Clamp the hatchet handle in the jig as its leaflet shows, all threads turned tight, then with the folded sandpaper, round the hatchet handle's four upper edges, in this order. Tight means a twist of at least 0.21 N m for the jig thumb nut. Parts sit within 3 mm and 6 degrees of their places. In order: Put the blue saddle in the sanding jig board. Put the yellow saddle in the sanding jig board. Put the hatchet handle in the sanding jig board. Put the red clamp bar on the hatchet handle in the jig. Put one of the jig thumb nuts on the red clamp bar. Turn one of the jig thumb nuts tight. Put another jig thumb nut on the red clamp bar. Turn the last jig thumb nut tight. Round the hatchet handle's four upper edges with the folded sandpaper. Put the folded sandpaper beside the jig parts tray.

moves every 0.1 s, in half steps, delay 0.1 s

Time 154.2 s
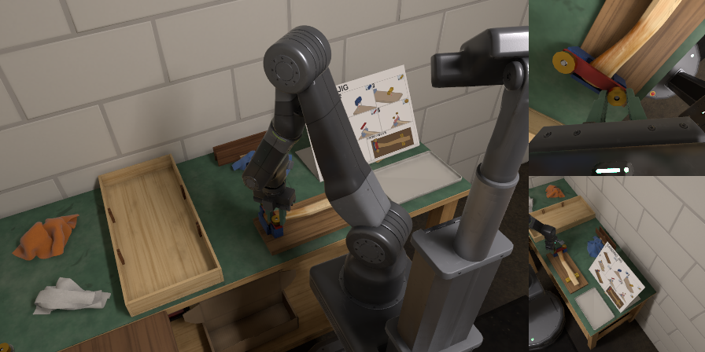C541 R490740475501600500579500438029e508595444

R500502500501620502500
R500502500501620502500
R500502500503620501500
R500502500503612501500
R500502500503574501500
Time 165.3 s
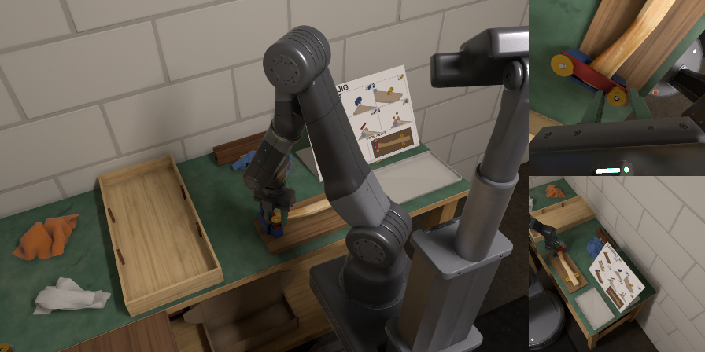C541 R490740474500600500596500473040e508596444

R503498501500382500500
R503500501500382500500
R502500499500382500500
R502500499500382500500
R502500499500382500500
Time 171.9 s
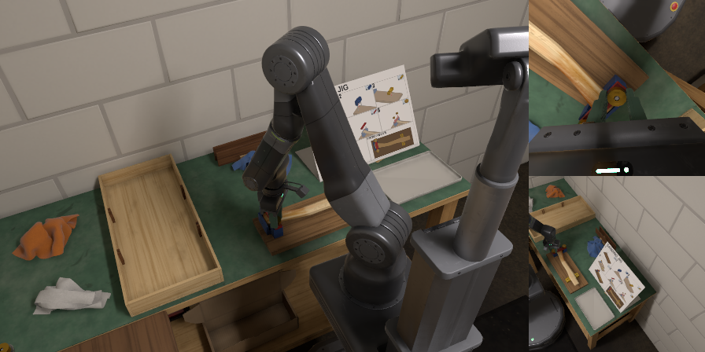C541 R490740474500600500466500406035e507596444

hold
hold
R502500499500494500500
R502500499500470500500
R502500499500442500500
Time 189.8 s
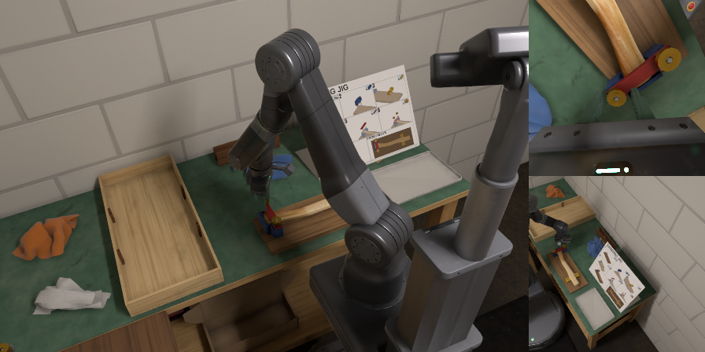C541 R481741495501600500480500402044e504601455

R502500499
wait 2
R504476498
R504454500501496502500
R509446505501474502500
R512450507500450500500
R513454509500432500500
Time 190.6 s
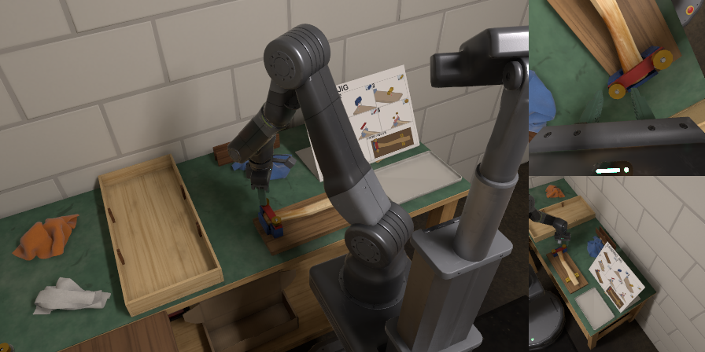C541 R482732495500600500494500400044e511596450

R516454510500422500500
R518454514500418500500
R519456513502418499500
R519456513502418499500
R517456512500416500500
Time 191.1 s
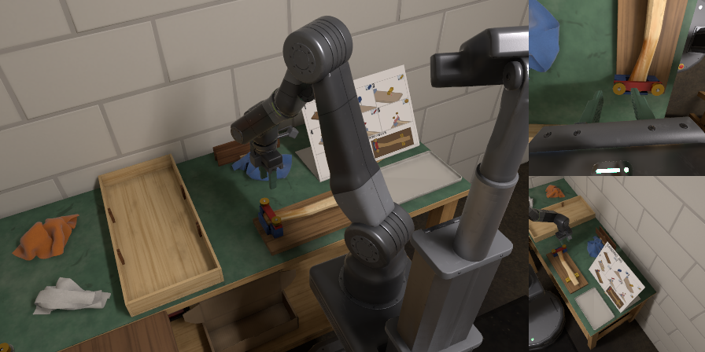C541 R486719498500600501563501422044e520591445

R518456514499416498500
R519456513499418498500
R519460511500426500500
R515466508500436500500
R510474506500452500500
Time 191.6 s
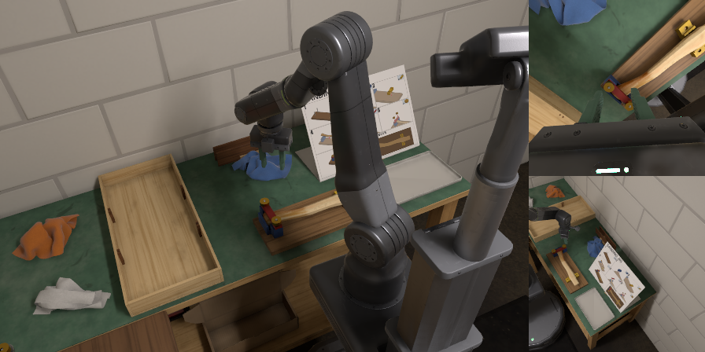C541 R490708502499600501599501485044e527588441

R509482505500468500500
R505492502500484500500
R503498501
hold
hold
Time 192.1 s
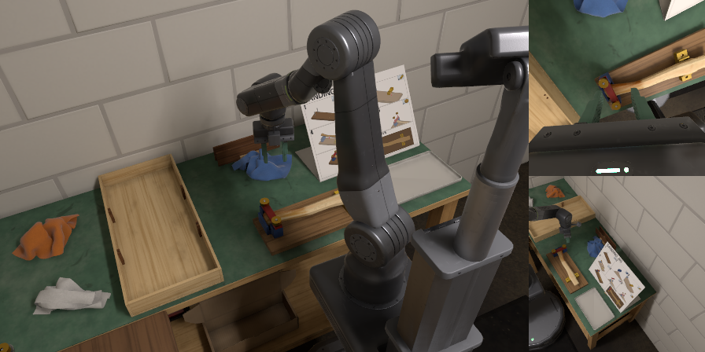C541 R491705503499600500600501506044e529588441

hold
R504498500500504500500
R505498506500510500500
R509496514498520501500
R515494522498532501500
R518492529498542501500
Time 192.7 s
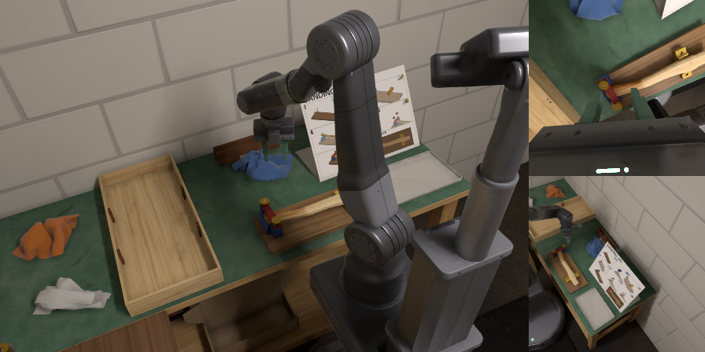C541 R492704505499600500600501494044e529588442

R523488534496550502500
R528488540494560501500
R533486546494570501500
R537484551494576501500
R543482553494580501500
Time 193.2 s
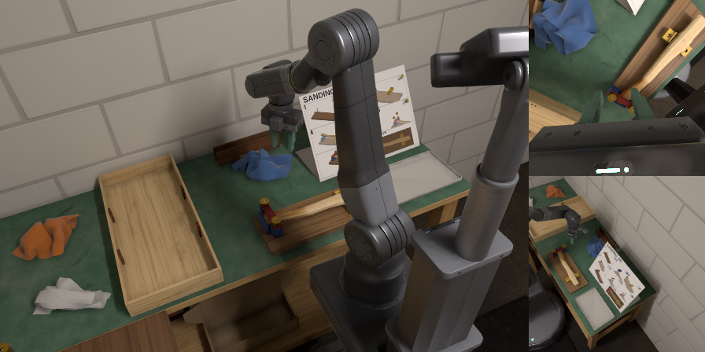C541 R499701516497600496581500442044e530590449

R548482555492586502500
R554480554491590500500
R560480556491592500500
R563478554491592500500
R567478552489590501500
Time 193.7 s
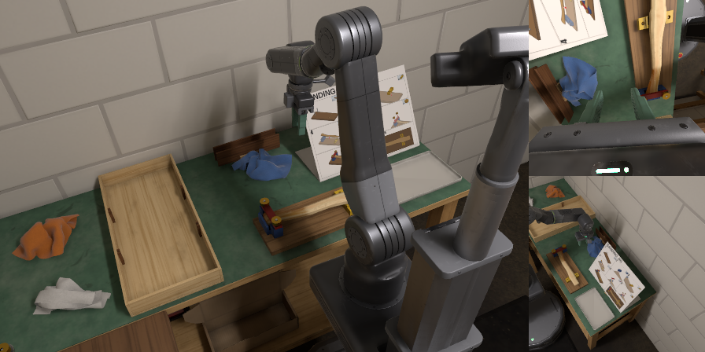C541 R513696531491599492511493401044e535592457

R569478547487590500500
R570478544487586500500
R570480540488582499500
R569480534488576499500
R565482529488570499500
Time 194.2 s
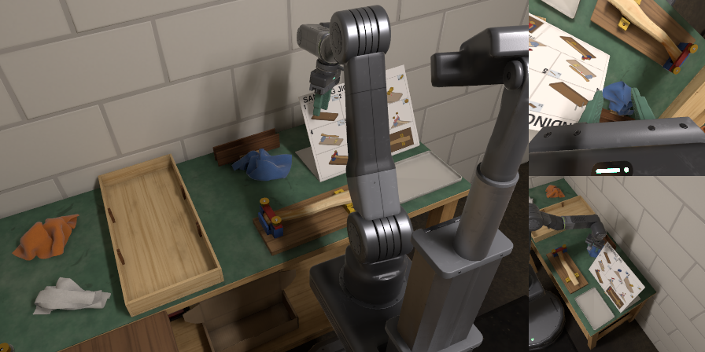C541 R531690544484598490436482426044e542595465

R558484525489562501500
R551486520491554500500
R547486515491546500500
R538490511494536501500
R528494509496526500500
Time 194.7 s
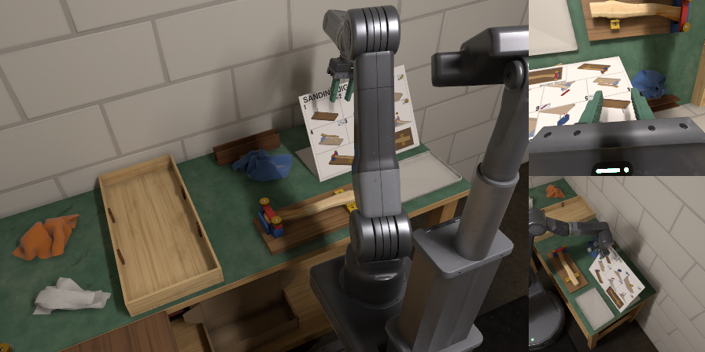C541 R545686550479597490407477470044e547597469

R517496503497514499500
R509498500498506501500
R504498500500502500500
R504500500
hold
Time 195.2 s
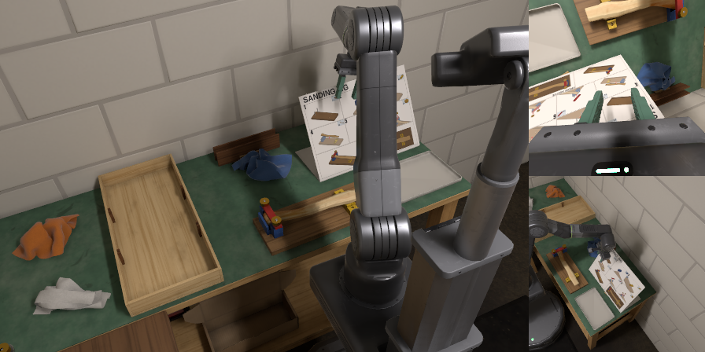C541 R548685551478597491405477480044e548597470

hold
hold
B500499500
B500495500
B499488500
B499479500
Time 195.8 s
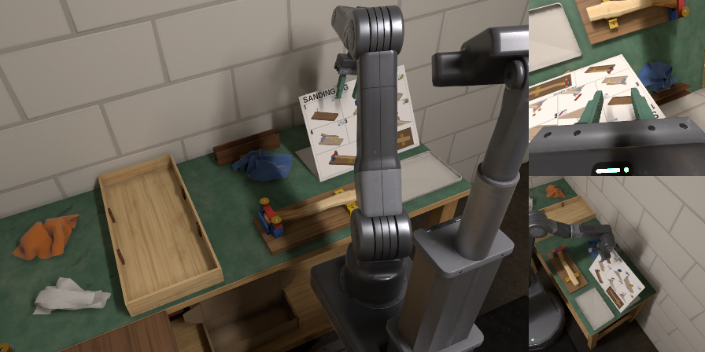C541 R550685552478597491405477480044e551597471

B498471501
B498464501
B497458500
B497452500
B497446501
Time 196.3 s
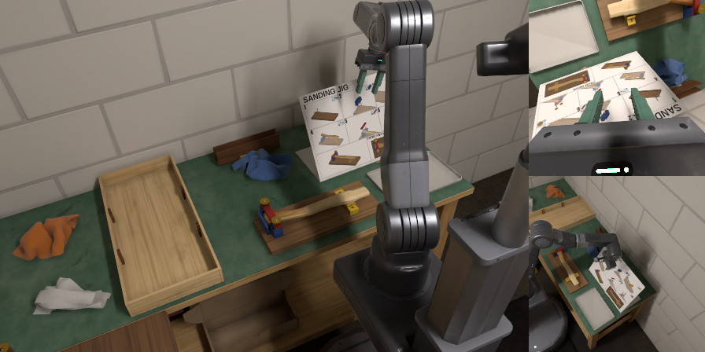C541 R569685558478597491405477480044e570597477

B497441501
B496437501
B496434501
B496432501
B496430501
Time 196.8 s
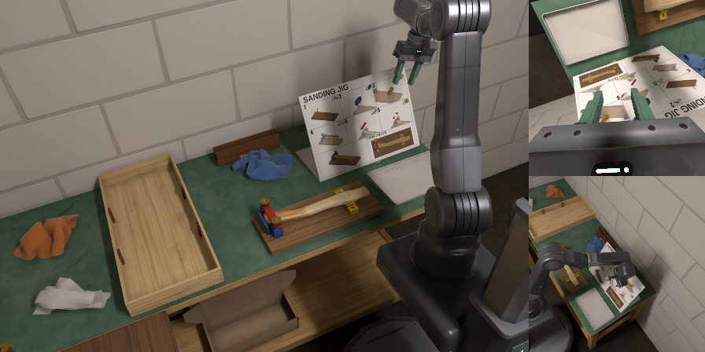C541 R602685569478597491405477479044e603597488

B495429501
B495428501
B496430500
B496432500
B496435501
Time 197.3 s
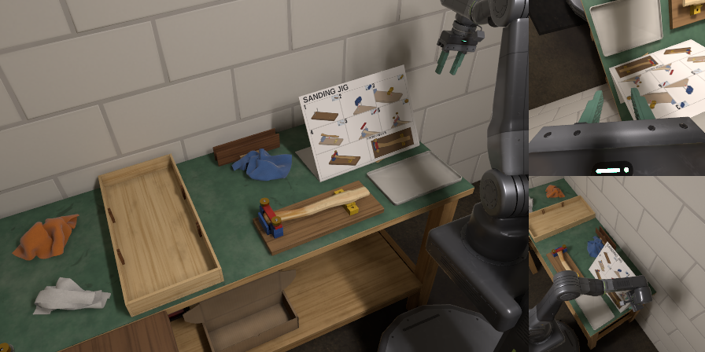C541 R639685581478597491405477479044e639597500

B496439501
B497444501
B497449501
B497454501
B498461500
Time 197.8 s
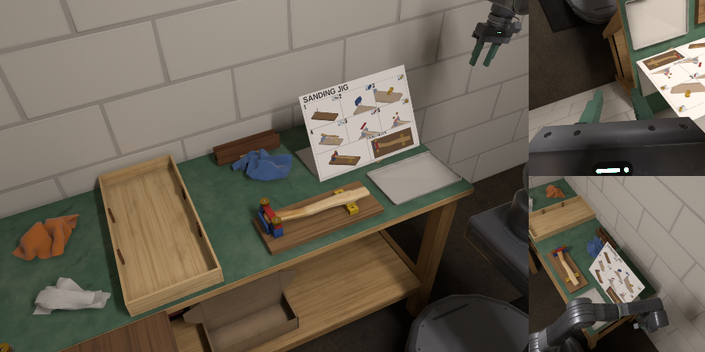C541 R667685590478597490405476479044e667597509

B498468500
B499475500
B499482501
B499490500
B500497501
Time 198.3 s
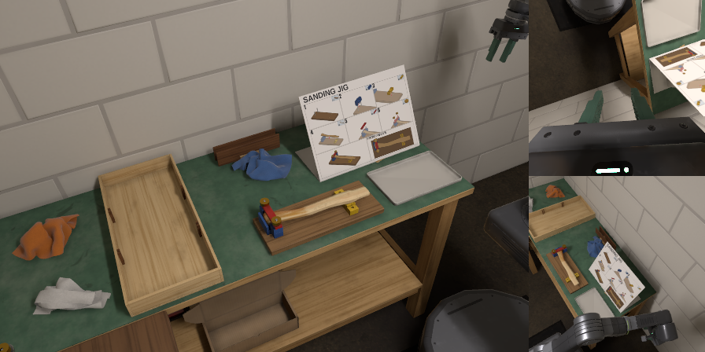C541 R678685594478597490405476479044e679597513

B500497505
B500494513
B500489520
B501485526
B501481533
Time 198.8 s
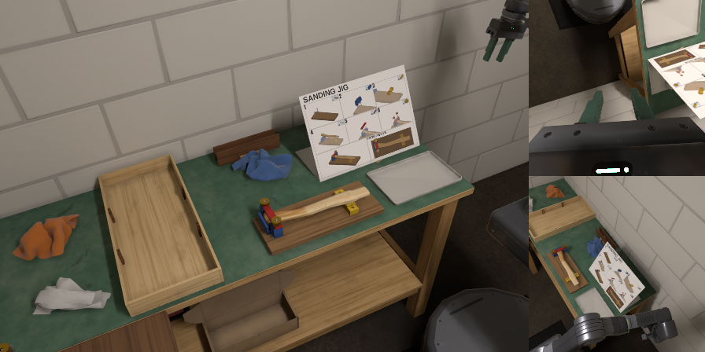C541 R674685595479597489407477473044e679597514

B501477539
B501474545
B501471551
B502468556
B503465561
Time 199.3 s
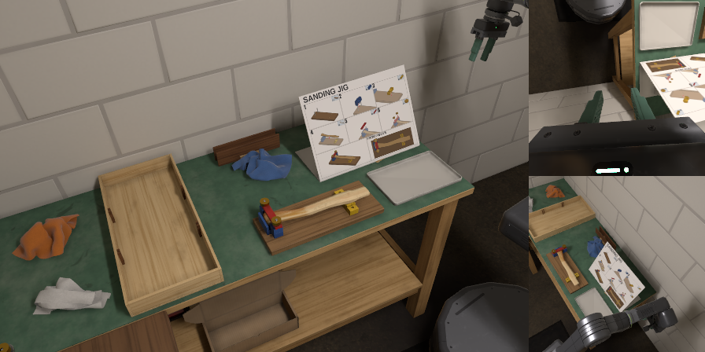C541 R661685597481597486413477457044e681597518

B503462566
B503460570
B503458574
B503456577
B503455579
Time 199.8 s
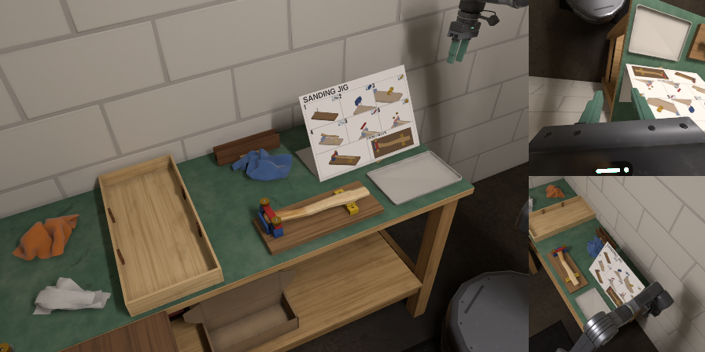C541 R640685596486597481428477435044e681597525

B504454581
B504453583
B504452584
B504452584
B504453584
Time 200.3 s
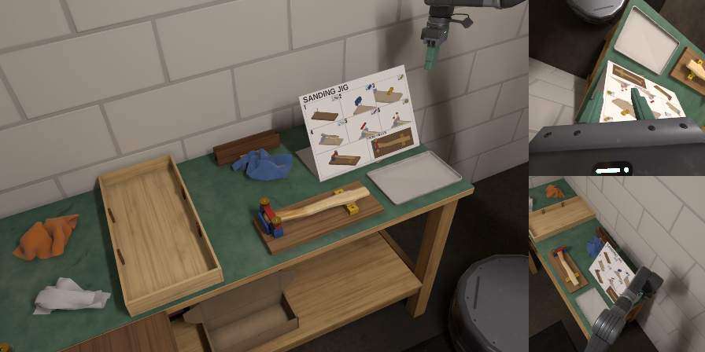C541 R619685588492597477451476416044e679597533

B504453583
B504454581
B504455579
B504456577
B503458574
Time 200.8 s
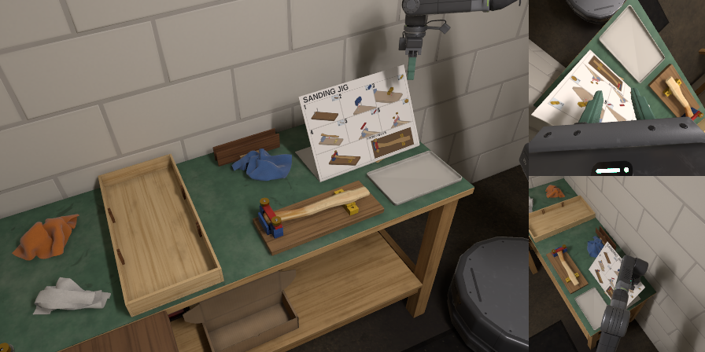C541 R600685573499597476479477405044e674597539

B503460570
B503463566
B502465561
B502468556
B502471551
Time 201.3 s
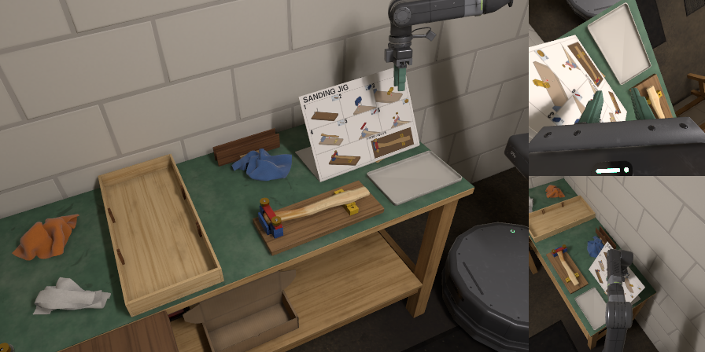C541 R590685558505597477503477403044e670597543

B501474545
B501478539
B501482533
B501485526
B500489519
